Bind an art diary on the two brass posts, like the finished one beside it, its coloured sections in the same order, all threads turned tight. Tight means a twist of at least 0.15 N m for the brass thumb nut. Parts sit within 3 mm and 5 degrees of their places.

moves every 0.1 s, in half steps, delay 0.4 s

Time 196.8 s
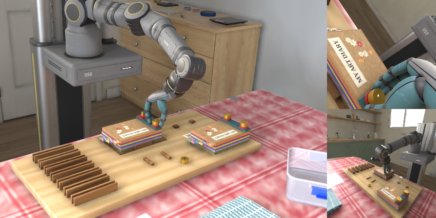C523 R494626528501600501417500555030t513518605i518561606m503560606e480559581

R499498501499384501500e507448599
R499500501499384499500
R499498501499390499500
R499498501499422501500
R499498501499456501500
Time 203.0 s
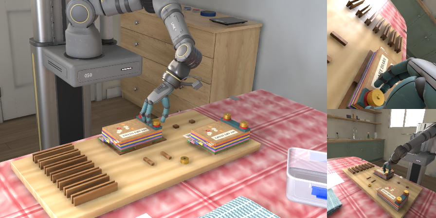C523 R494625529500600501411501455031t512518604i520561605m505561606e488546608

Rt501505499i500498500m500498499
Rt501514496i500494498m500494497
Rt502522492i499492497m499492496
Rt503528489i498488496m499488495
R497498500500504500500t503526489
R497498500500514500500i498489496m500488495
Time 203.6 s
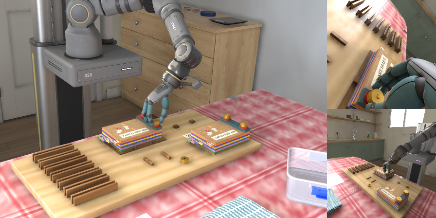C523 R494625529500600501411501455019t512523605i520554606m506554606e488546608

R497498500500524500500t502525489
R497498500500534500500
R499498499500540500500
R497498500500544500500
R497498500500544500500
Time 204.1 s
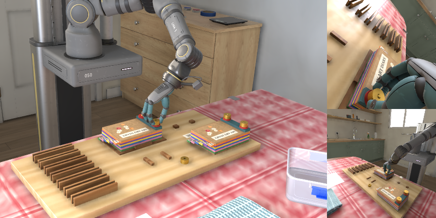C523 R495625529500600501410500457014t513527604i519553604m505554604e488546608

R497498500500544500500
R497498500500544500500t507525489i499491497m498486494
R497500500501546499500
R499500501501546499500
R499500501501546499500t510525489
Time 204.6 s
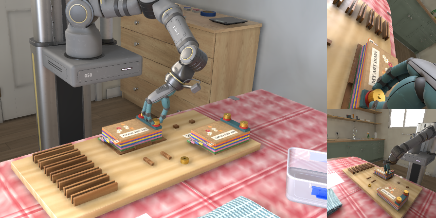C523 R495625529500600500401500484014t509527604i519552604m506555605e488550602

R499500501500540500500
R499498501500530500500
R500498503501522499500
R500498503501518499500
R500500503501516499500t510525489m500485493
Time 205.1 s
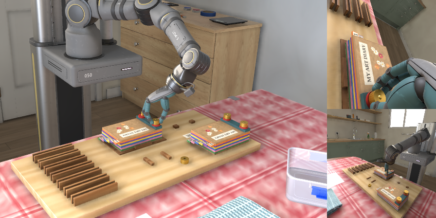C523 R494625528500600500401500516013t508527603i520551604m505555605e485554593

R499500501500516500500
R499498501500516500500
R499498501500516500500
R499498501500516500500
R499498501501514499500
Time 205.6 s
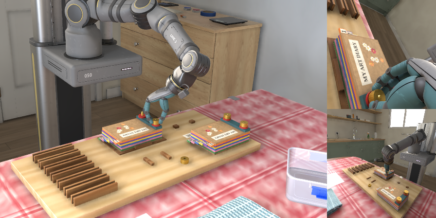C523 R494625528500600500405500533013t510527604i520551604m505555605e483556588

R500500500501514499500
R500500500501516499500
R500498500500522500500
R499498501499530499500
R499498501500494500500
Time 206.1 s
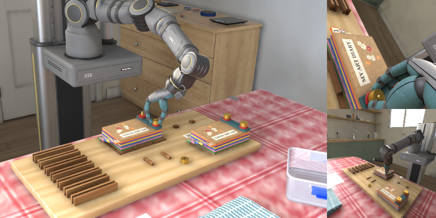C523 R494625529500600500410500543014t511527604i520551604m506555605e482557585

Rt510525489m498484492
hold
hold
hold
Rt505515495i499496499m500491497
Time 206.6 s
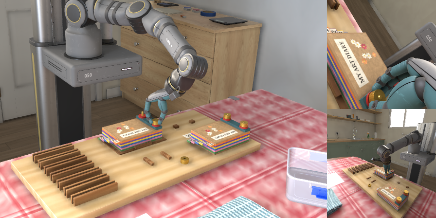C523 R494625528500600501415500553013t510527604i520550604m506556605e480558582

R500498500500498500500t500501500i500499500m501499500
R499498499500496500500t499499500i500501500m501501500
R499496499500494500500t500499500i500501500m500502500
R499478499500498500500t500498500i500502500m500502500
R500460497500498500500t501498500i500502500m500502500
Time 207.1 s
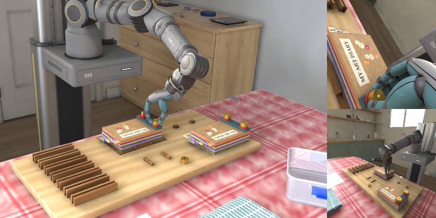C523 R494625529500600501411500546014t512527604i520551604m504555605e481558584

R505460490500482500500t501491500i500509500m500507500
R509476481500456500500i500508500
R518494470500428500500t501494500m501503500
R521504461500408500500
R526508454500392500500i500502500
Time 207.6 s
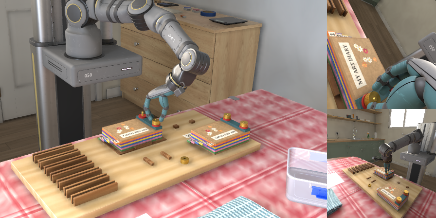C523 R494621528500600501410500544020t511523604i520554605m505558605e481556584

R526508452499384499500
R527508450499378499500e521470565
R529508449499376499500
R529508449499376501500
R529508449497376500500
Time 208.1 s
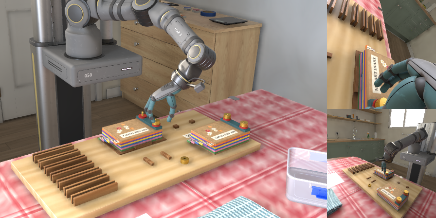C523 R498621521500600501401500487034t512516604i520562605m505562605e484554590

R527510450497376500500
R527510450499376499500
R526512449499378499500
R526512449500378497500
R526510452500382497500
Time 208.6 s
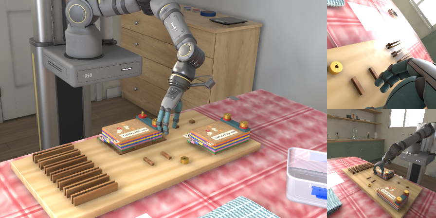C523 R505623510499600501448500415034t512516604i520563605m506562605e486546599

R527504453499388496500
R526498457497402494500
R520498460497420494500
R514506468499444493500
R507518478500464494500
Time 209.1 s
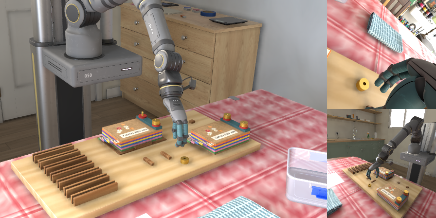C523 R510627501498600502532502405034t512516604i520563605m506562605e473534583

R502518487502480496500
hold
hold
hold
hold
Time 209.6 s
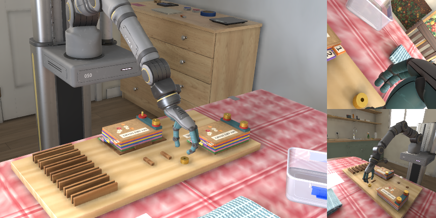C523 R514629494500600500573500431034t512516604i520563605m506562605e452540563

hold
hold
R501500501
hold
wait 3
R501516504
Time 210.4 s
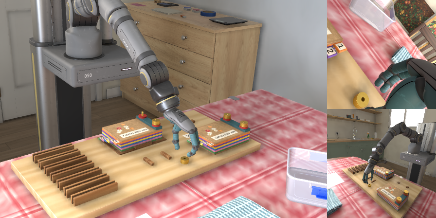C523 R514630494500600500574500433034t512516604i520563605m506562605e450542561

R504532507
R504542507
R503540503
R500526500
hold
hold
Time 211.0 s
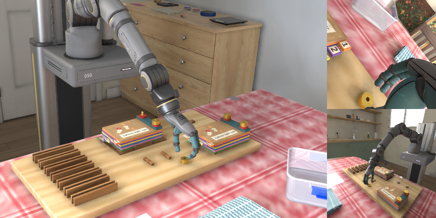C523 R515633495500600500574500433034t512516604i520563605m506562605e451543561

hold
Rt500502500i500498500m500498500
Rt500508500i500493500m500492500
Rt500512500i500489500m500489500
Ri500490500m500490500
Rt500503499i499500500m500499499
Rt501506498i499500500m500498499
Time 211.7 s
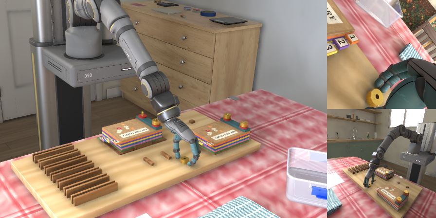C523 R515637495500600500574500433034t512516604i520563605m506562605e452547560

Rt501512496i499498499m499496497
Ri499496499
R499496501t501511497i499494498m500493497
R498484504500494500500i499493498m500493498
R494472508500486500500
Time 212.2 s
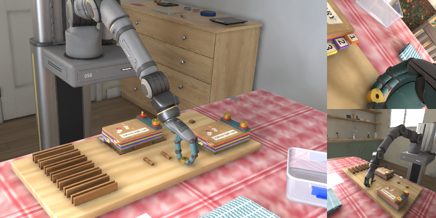C523 R515637495500600500574500433018t513524604i520555605m506555605e452547560

R488466519500466500500t500510497m500494498
R480470535500444500500i500495499
R474470548500420500500
R469468558500404500500
R465464565500390500500
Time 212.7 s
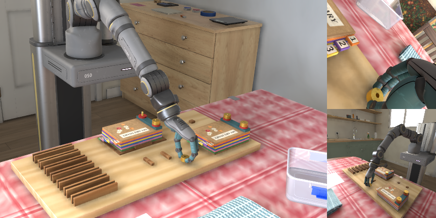C523 R515636496500600500576500435016t513526604i520555605m505553605e451545560

R463462569501382499500
R460464572501378499500
R460464575501376499500
R459464576501376499500
R459464576503376500500
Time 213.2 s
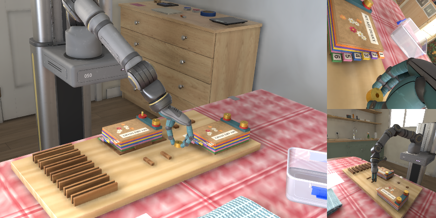C523 R510629506499600500599501485016t513526604i520554605m506553605e434546556

R460464575501378501500
R460466575501378501500
R462464576501378501500
R462466576501378501500
R462466573501382501500
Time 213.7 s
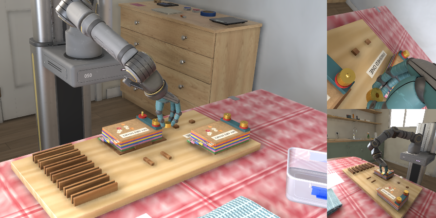C523 R501622521500600499574500567016t513526604i520554605m506553605e432550554

R465472568500388503500
R469488558500404503500e511474509
R475510547500422503500
R482532530501448501500
R491544517501472501500
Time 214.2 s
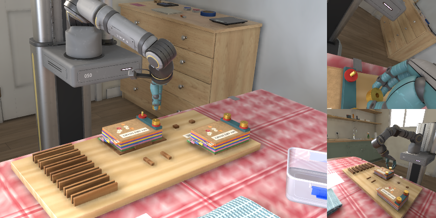C523 R493615537501600499496501600016t513526604i520554605m506553605e438546556

R495536507
hold
hold
hold
hold
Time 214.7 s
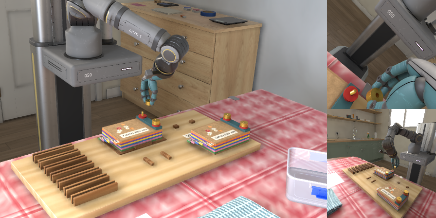C523 R489617546500600499446501584016t513526604i520554605m506553605e439543557

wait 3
R486502491
R474504483
R470508479t499510497i499494498m499495498
R475510485
R486510491
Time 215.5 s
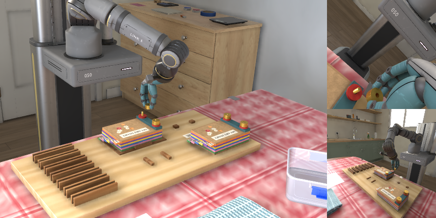C523 R489620546500600500446500584016t513526604i520554605m506553605e440544557

hold
hold
hold
hold
R500500500
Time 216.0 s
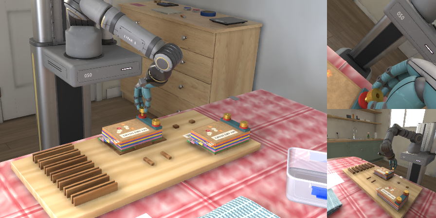C523 R484622543500600500446500584016t512526604i520554605m505554605e437544556

R500504500
R500508500
R500510500
R500512500
R500512500
R500510500
hold
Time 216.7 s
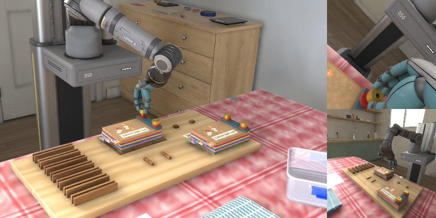C523 R484622543500600500446500584016t512526604i520554605m505554605e437545556

hold
R500502500500526500500
R500502500500556500500
R499502499500592500500
R499502499501618499500
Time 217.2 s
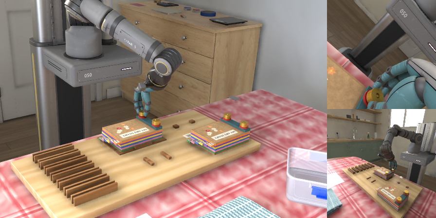C523 R484624543500600500446500584015t512526604i520554605m505553604e438546556

R499502499501634499500e404480502
R499500499501642499500
R499500499501642499500t502511497
R499500499501644499500
R497500500501642499500
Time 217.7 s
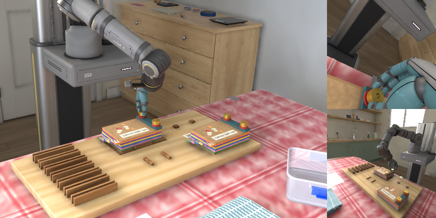C523 R484625543500600499485501599015t511526604i520553604m505553604e431545555

R497500500500642500500
R497502500500642500500
R497502500500642500500
R499502501500640497500
R499502501499640499500
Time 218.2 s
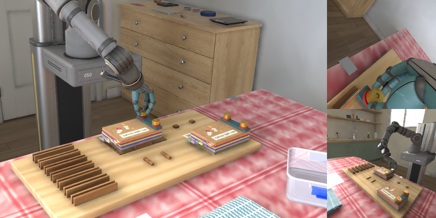C523 R483625543500600499577500564015t511526604i520553604m505553604e411535560

R499502501499640499500t504511497
R500500500500640500500e620444547
R499500499497642500500
R499500499499642501500e605490523
R500500500499640501500
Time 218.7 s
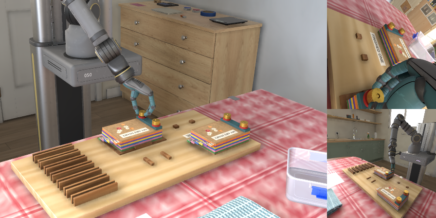C523 R483625543500600501595500467015t510526604i520553604m505553604e412518571

R500500500500640503500
R503502503501640501500m501497500e566542472
R503502503501640501500
R503502503501640501500
R503502503501640501500
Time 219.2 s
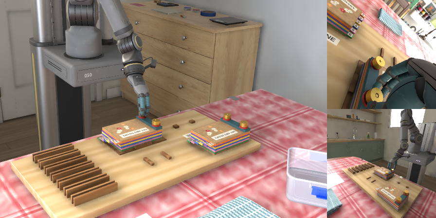C523 R483625543501600499521499402015t513525604i520553604m505552604e435511578

R504502502501640501500
R503502500501640499500
R503502500501640499500
R503502500501640499500
R501502499500640500500
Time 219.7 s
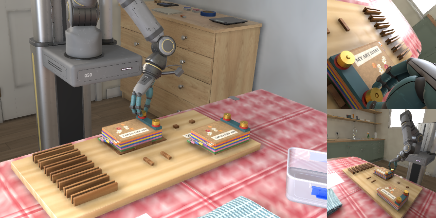C523 R483625543500600499427500431015t513525604i520553604m506552605e447521572

R501502499500640500500e477550464
R500502497500640500500e448552455
R500502497500636497500e419554450
R497502497500620497500e407548455
R497502497501602499500e408544465
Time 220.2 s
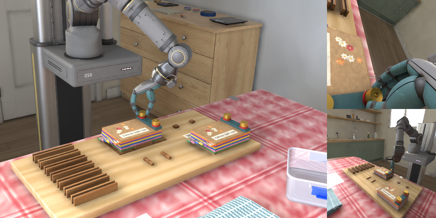C523 R484625543500600500404500527015t513525604i521553604m506552605e451533565

R499502499500588500500e410542474
R499502499500578500500e414540481
R499500499499554499500
hold
R499502499499510499500
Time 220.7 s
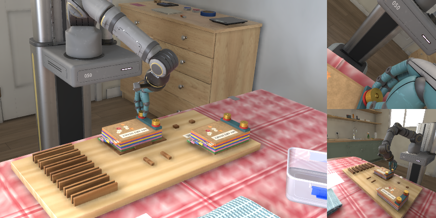C523 R484625543500600500463500593015t512525604i520553604m506552605e437543557

hold
hold
hold
R500498500500500500500
hold
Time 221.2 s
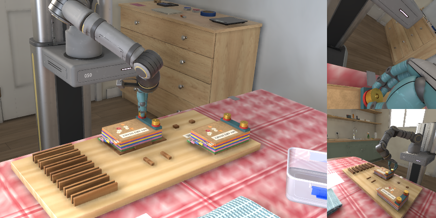C523 R484625543499600500499500600015t512525604i520553604m506552605e426548554

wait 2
R500502500499496499500t502508498i499498499m500498499
R499502499497494497500t500501500i500499500m500499500
R499502499497490497500t500499500i500501500m500501500
R499502499497484497500t500499500i500502500m500502500
R501502499499466499500t500498500i500503500m500503500
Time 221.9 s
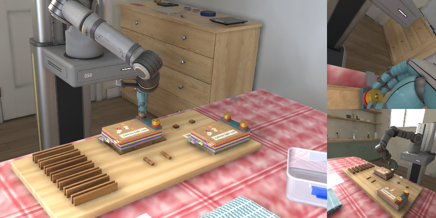C523 R484625543499600501500499600016t512525604i520553604m506552605e426548554

R501500499499444499500t500498500i500503500m500503500
R503500500497414500500t501495500i500505501m500507500
R501500501499390501500
R501500501499374501500i500503501
R500498500501370501500i500502500
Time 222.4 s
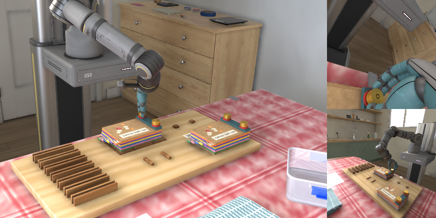C523 R483625543500600500490500600020t511522604i520555604m506554605e427548554

R500498500501368501500
R500498503500368500500
R500498503500368500500e505464512
R499498501500368500500
R499498501499368501500
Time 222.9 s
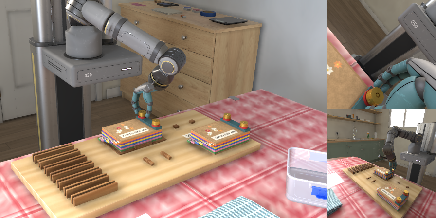C523 R484625543500600500424501565030t512518604i520560605m506561605e439548556

R497500500499368501500
R499500501500368500500e458448514
R497500500501368501500
R499498501501368501500e434450517
R496498501500368500500
